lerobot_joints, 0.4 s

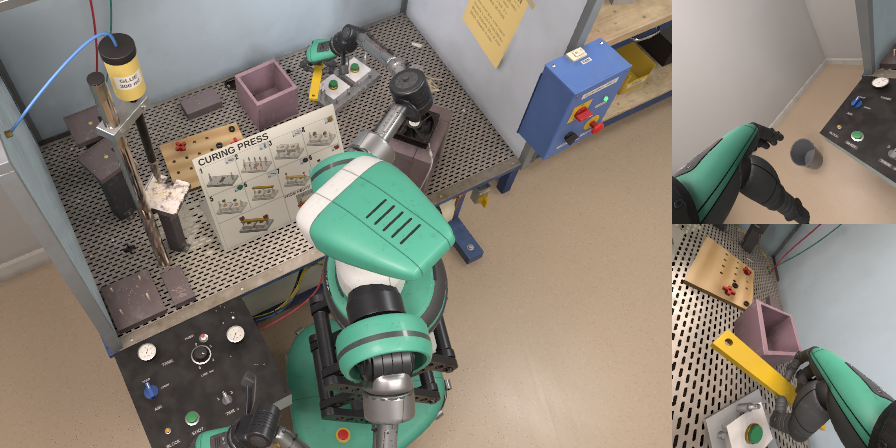R joints 85 139 -103 72 140 -45 -75, 22 -799 158, -5 -20 -98, 95 -31 2, 11, tips 18 28 107, 19 64 108, 6 45 63, -10 43 56, -22 42 51. L joints 12 55 18 137 56 -99 29, 410 314 255, 0 0 -100, -100 0 0, 96, tips 15 12 123, 21 -106 124, 4 -106 125, -13 -107 122, -28 -104 102. Torso joints 243. Base. Camera 279 691 1758, -12 -50 -86, -99 17 4
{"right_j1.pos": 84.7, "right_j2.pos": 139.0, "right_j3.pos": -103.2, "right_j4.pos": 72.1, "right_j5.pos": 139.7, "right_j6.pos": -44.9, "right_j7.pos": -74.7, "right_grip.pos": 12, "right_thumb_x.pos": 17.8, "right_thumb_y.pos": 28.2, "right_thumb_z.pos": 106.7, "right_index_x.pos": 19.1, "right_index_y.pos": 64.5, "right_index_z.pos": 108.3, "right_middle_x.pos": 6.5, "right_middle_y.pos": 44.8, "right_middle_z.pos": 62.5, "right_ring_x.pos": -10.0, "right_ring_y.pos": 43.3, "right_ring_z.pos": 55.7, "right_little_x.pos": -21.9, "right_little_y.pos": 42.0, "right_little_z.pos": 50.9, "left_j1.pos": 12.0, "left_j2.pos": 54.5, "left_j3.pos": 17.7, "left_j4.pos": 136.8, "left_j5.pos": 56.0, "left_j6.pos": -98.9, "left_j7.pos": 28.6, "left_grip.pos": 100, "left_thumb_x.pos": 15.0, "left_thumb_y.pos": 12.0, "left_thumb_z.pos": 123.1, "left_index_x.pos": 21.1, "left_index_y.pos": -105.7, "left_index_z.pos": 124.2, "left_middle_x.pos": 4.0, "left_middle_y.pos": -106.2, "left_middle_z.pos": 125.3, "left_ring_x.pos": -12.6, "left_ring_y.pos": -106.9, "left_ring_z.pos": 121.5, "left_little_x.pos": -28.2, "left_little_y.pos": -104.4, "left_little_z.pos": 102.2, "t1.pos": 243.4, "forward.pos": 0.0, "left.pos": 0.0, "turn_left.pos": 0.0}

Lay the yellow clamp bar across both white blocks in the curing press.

{"right_j1.pos": 82.7, "right_j2.pos": 137.1, "right_j3.pos": -108.2, "right_j4.pos": 65.9, "right_j5.pos": 140.3, "right_j6.pos": -36.3, "right_j7.pos": -63.2, "right_grip.pos": 0, "right_thumb_x.pos": 18.5, "right_thumb_y.pos": 39.8, "right_thumb_z.pos": 100.9, "right_index_x.pos": 20.5, "right_index_y.pos": 51.3, "right_index_z.pos": 101.2, "right_middle_x.pos": 6.5, "right_middle_y.pos": 44.5, "right_middle_z.pos": 63.2, "right_ring_x.pos": -10.1, "right_ring_y.pos": 43.6, "right_ring_z.pos": 55.5, "right_little_x.pos": -21.4, "right_little_y.pos": 41.8, "right_little_z.pos": 51.3, "left_j1.pos": 11.8, "left_j2.pos": 54.4, "left_j3.pos": 17.7, "left_j4.pos": 136.8, "left_j5.pos": 55.8, "left_j6.pos": -98.8, "left_j7.pos": 28.5, "left_grip.pos": 100, "left_thumb_x.pos": 15.0, "left_thumb_y.pos": 12.0, "left_thumb_z.pos": 123.1, "left_index_x.pos": 21.1, "left_index_y.pos": -105.7, "left_index_z.pos": 124.2, "left_middle_x.pos": 4.0, "left_middle_y.pos": -106.2, "left_middle_z.pos": 125.3, "left_ring_x.pos": -12.6, "left_ring_y.pos": -106.9, "left_ring_z.pos": 121.5, "left_little_x.pos": -28.2, "left_little_y.pos": -104.4, "left_little_z.pos": 102.2, "t1.pos": 244.3, "forward.pos": 0.0, "left.pos": 0.0, "turn_left.pos": 0.0}
